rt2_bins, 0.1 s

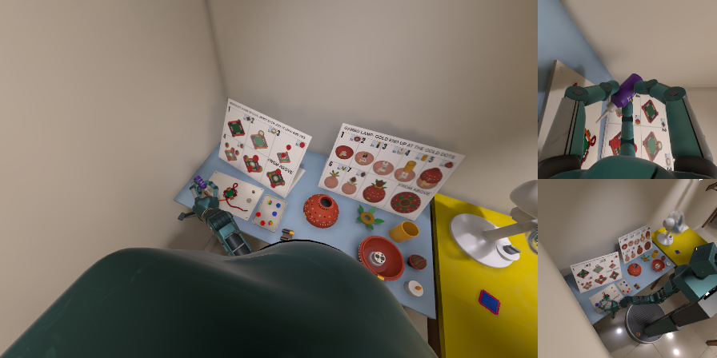R 293 469 849, 60 79 -9, 49 -28 82, 28, tips 0 -23 152, 18 10 151, -21 12 152. Base. Camera 91 34 1487, 48 27 -84, 48 -87 0

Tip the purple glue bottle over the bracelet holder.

0 130 124 128 137 146 121 232 128 128 128 128 128 128 128 128 128 128 128 128
